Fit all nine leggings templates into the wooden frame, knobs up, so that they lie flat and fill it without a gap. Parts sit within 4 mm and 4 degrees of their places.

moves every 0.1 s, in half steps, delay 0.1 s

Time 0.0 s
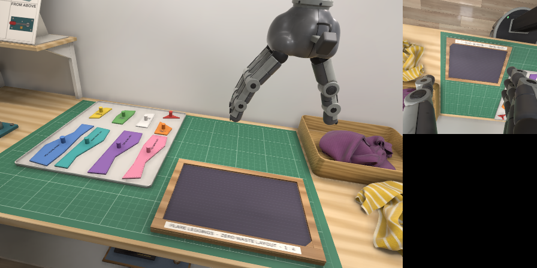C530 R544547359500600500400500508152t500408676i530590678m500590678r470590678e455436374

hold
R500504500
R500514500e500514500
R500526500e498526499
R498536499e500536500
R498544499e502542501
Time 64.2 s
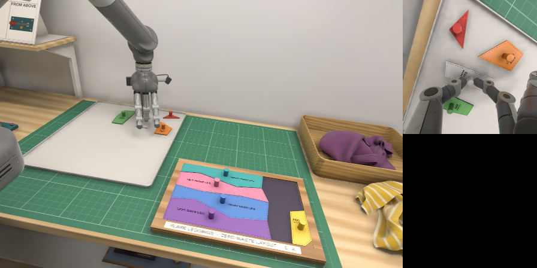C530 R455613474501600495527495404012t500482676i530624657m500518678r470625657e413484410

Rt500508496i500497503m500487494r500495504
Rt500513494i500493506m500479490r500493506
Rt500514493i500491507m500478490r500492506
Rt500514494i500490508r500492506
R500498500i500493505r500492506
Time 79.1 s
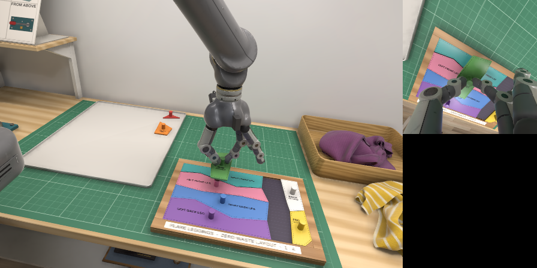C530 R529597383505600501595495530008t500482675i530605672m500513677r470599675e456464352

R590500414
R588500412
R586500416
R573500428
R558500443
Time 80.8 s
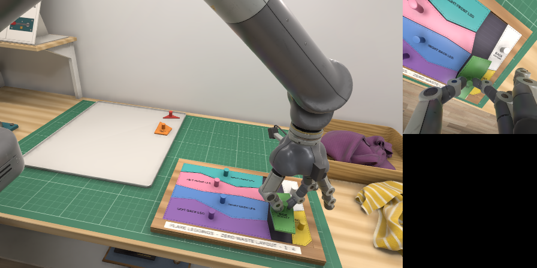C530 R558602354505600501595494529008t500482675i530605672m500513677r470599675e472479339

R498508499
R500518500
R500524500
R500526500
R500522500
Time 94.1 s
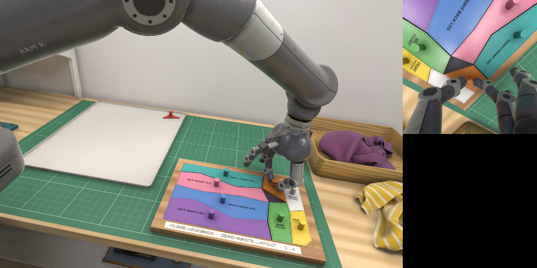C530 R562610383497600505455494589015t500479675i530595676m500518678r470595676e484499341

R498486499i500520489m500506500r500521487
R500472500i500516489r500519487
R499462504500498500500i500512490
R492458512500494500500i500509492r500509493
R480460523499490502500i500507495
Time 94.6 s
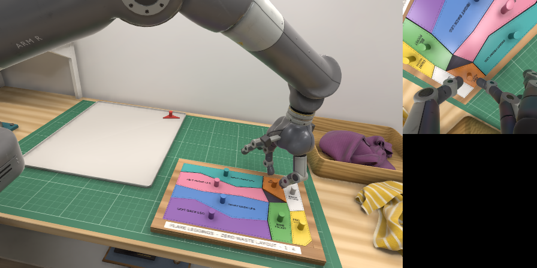C530 R562603384497600505453494588028t500473675i530619661m500525678r470621660e481495341

R464466543500484500500r500503497
R447474563500474500500i500501499
R432486582499466502500
R424496594500462500500i500501499r500504496
R419500598500460500500i500503497e485486536
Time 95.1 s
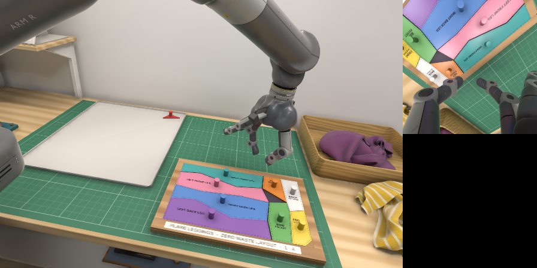C530 R548597401496600504434494575028t500473675i530621661m500525678r470622660e476487347

R417498598500458500500i500503497e484490538
R418500599500458500500i500504496e485494543
R417500601500460500500i500503497
R417500598500460500500i500503497
R417500598500458500500
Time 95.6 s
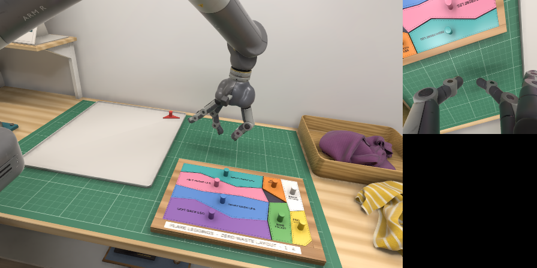C530 R525597428495600502410495543028t500473675i530620661m500525678r470622660e471485360

R418500599500458500500
R418500599500460500500i500503497
R417500598502460501500i500503497
R418500599502458501500i500503497
R418500599500458500500i500503497
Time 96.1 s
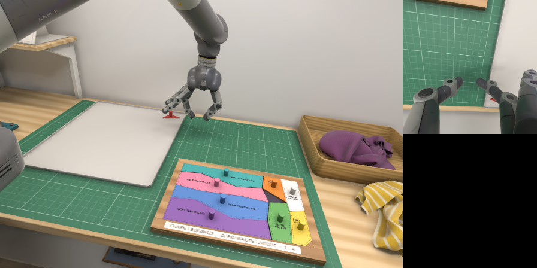C530 R503596456495600500400495503028t500473675i530617664m500525678r470622660e465489377

R417500598500460500500i500504496
R423500593501462498500e472534563
R431502584501466498500i500506495
R446510565502474501500
R461518546502480501500
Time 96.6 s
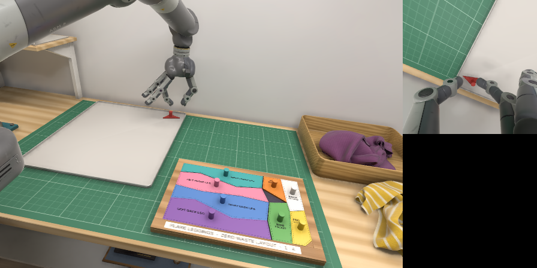C530 R482597482495600498406494468028t500473675i530616664m500525678r470622660e457499395

R479524524501488498500i500505496
R490528510i500505496
R498524503502500501500i500505496
R500518500i500504496
R500508500i500503497
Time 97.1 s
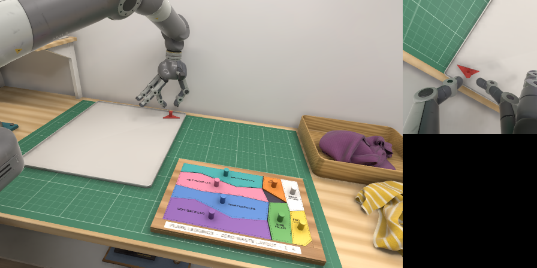C530 R478604487495600498408494461028t500473675i530622659m500525678r470622660e456503398

R500502500
hold
hold
R500508500
R500516500
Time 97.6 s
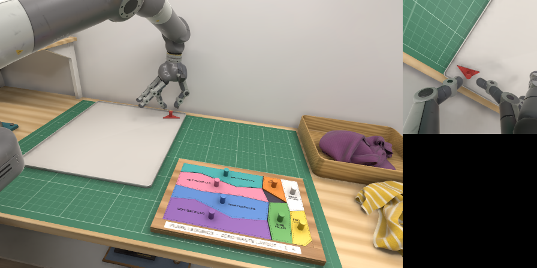C530 R478605487495600498408495461028t500473675i530624657m500525678r470622660e456504398

R500524500
R499530502t500503500m500496500r500503497
R499528502
R500520500m500496500
R498510499t500503501m500496500
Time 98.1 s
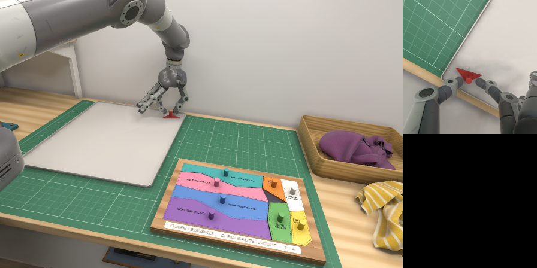C530 R478611487495600498408494461023t500475675i530624657m500522678r470621660e457508400

R498504499t500503501m500496500
R500502500t500504500m500496500
Rt500505500m500496500
Rt500505500m500496500
Rt500505500m500496500
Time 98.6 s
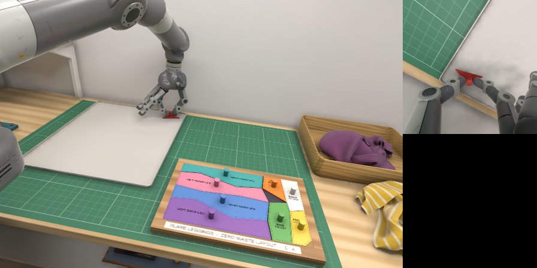C530 R478613487495600498408495461013t500480676i530624657m500516678r470621660e457508399

Rt500502499m500496498
Rt500507497i500495504m500488495r500501499
Rt500512494i500493506m500479490r500497503
Rt500514494i500493506m500478490r500493505
R500498500t500514494i500492506r500492506
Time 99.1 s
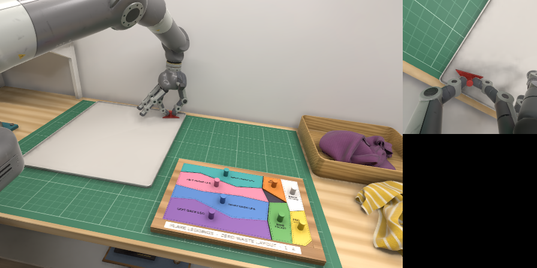C530 R478613487495600498408495461009t500482675i530619662m500514677r470617663e457508399

R500492500i500492506r500492506
R501482498i500492506r500492505
R503470495500504500500i500492505r500492505
R508460488500512500500i500492505r500495503
R517456475500526500500i500492505r500494503
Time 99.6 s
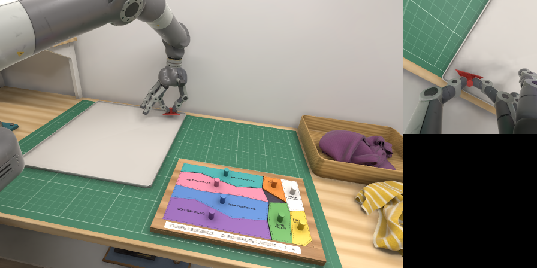C530 R479606486495600499407495465008t500482675i530607670m500514677r470606671e457503397

R527456460500538500500i500492505
R538462448499550502500e519458455
R543470440499560502500r500495502e520460449
R544484435499564502500r500495502e518460449
R547492435500566500500r500495502e515464452
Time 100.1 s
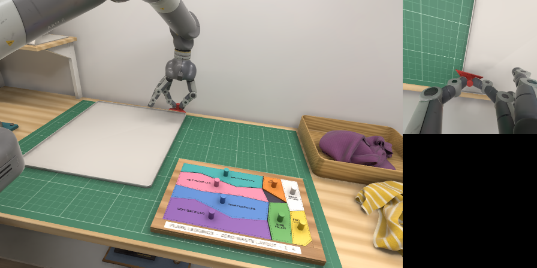C530 R489598471495600501401495514008t500482675i530599675m500514677r470598675e461491385

R547498435498566499500
R548500433497566501500
R547500435499566502500
R548500433500564500500
R546500432500564500500
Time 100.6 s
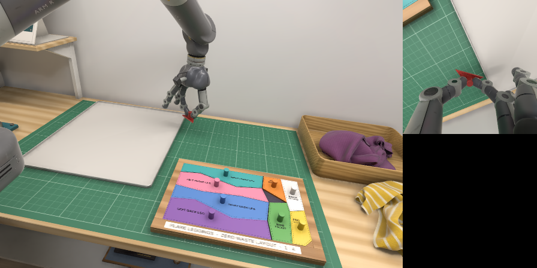C530 R502597453497600504430495571008t500483675i530599675m500514677r470595676e463482373

R545500434499566502500
R547498435500566500500
R549498434500566500500
R545500434500566500500
R547500435500566500500
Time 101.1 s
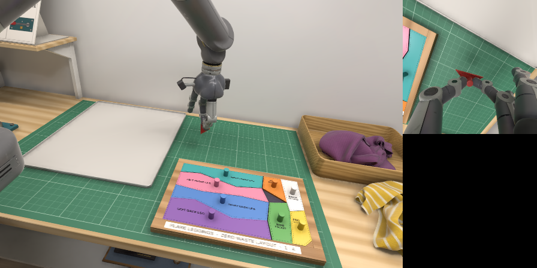C530 R515597434499600505487495599008t500483675i530599675m500514677r470595676e462476365

R547500435500564500500e502488475
R548500433498564499500e503492478
R546500432498566499500
R545498434500566500500
R547498435500566500500
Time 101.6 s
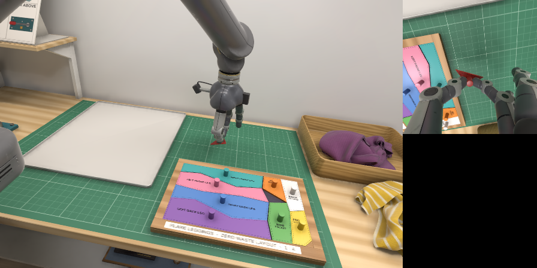C530 R528597415503600505550495587008t500483675i530599675m500514677r470595676e462474359

R548500436500566500500
R545500437500564500500
R545500434500564500500
R546500432500566500500
R548500433498566499500
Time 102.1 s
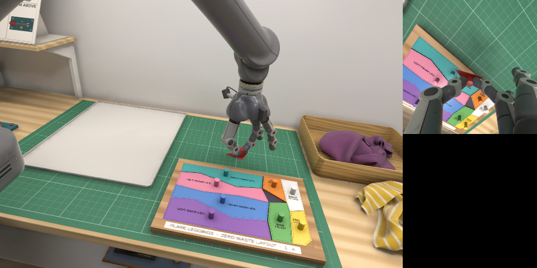C530 R541597397504600502592495539008t500483675i530599675m500514677r470595676e464474357

R547500435498564499500
R547500435500564500500
R547500435500564500500
R544500438499562497500e517516490
R536500447499552497500e517514490
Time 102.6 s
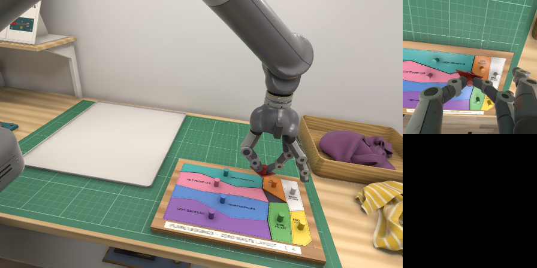C530 R553598378505600499597495477008t500483675i530599675m500514677r470595676e468479356

R529498457500542500500
R518502474500528500500
R510510485498514499500
R503514495
R501518498
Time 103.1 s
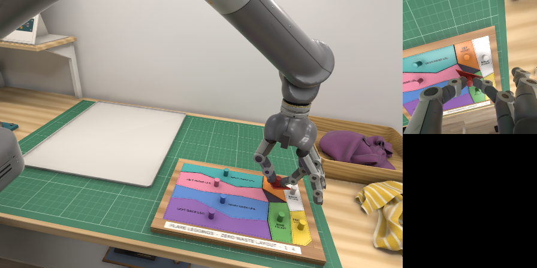C530 R558599371505600497589495455008t500483675i530599675m500514677r470595676e471482355

R500518500500500500500
R500514500
hold
R500502500
hold
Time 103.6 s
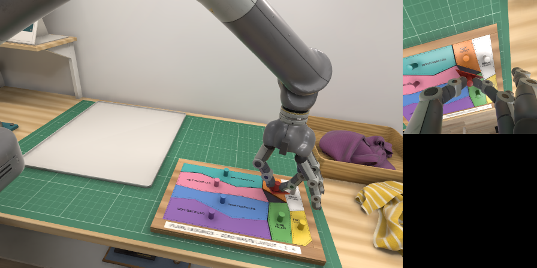C530 R558602371505600497589495455008t500483675i530599675m500514677r470595676e472483355

hold
hold
R497508501
R497516501500502500500
R499524502
R500526500
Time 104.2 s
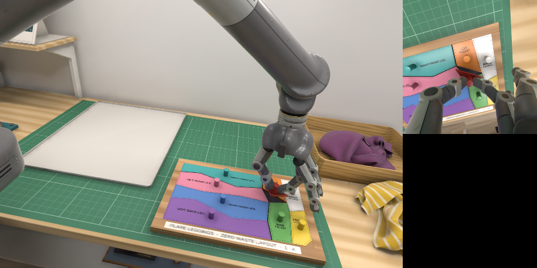C530 R558606371505600497589495454008t500483675i530599675m500514677r470595676e472485356

R500524500
R500518500
R500512500
R498508499
R498504499
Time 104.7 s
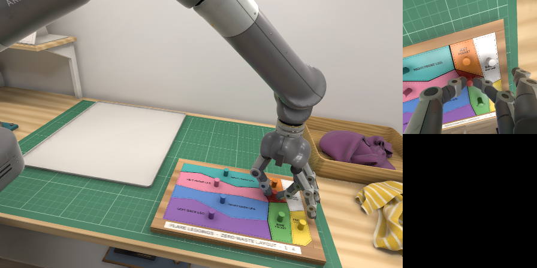C530 R558610371505600497589495454008t500483675i530599675m500514677r470595676e474487356

R498502499
R500502500
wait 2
Rt500507498m500489496
R498500499t500499500m500499500
Rt500498500m500501500
R500500500t500497500m500502500
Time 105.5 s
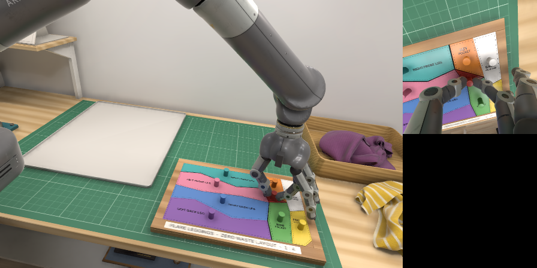C530 R558611371505600497589495454011t500481675i530599675m500515678r470595676e474487356

R500498500t500497500m500503500
R500496500t500493500i500507496m500508500r500508496
R500490500t500492500i500514491r500516491
R500482500t500495500i500515491r500517490
R500466500i500515490r500516490
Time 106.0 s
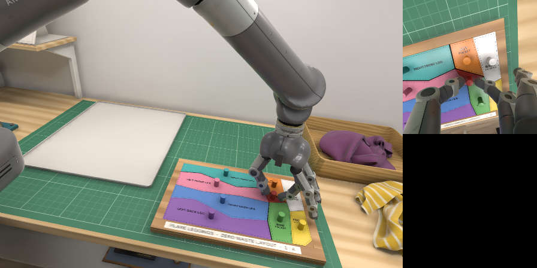C530 R558609371505600497589495454025t500474675i530607670m500523678r470605671e473486356

R500452500i500513490r500512491
R499442502t500500501i500508493r500510492
R499438502r500508494
R500436500i500505496m500501500
R500440500
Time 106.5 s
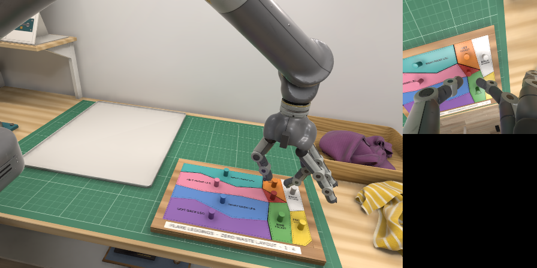C530 R558594371505600497589494454028t500473676i530619662m500524678r470624658e468478355

R500450500
R500460500
R500476500
R502488501
hold
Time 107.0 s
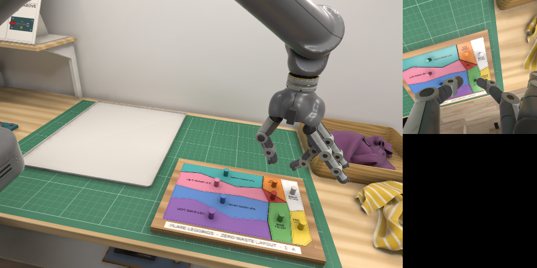C530 R558584371505600497589495454029t500473676i530625657m500525678r470625657e466475355

hold
hold
hold
hold
hold
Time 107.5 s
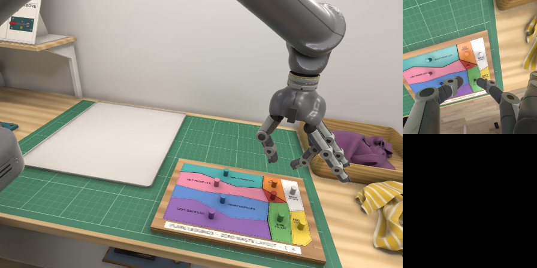C530 R558583372505600497589495454029t500473676i530625657m500525678r470624657e466475355

hold
hold
hold
hold
hold
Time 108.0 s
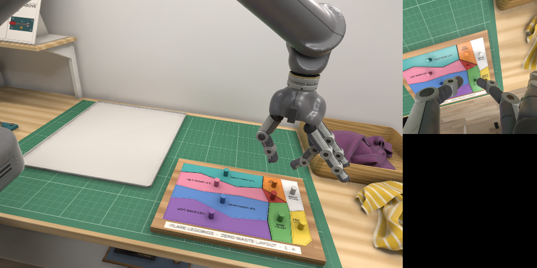C530 R558583372505600497589495454029t500473676i530625657m500525678r470624657e466475355

done
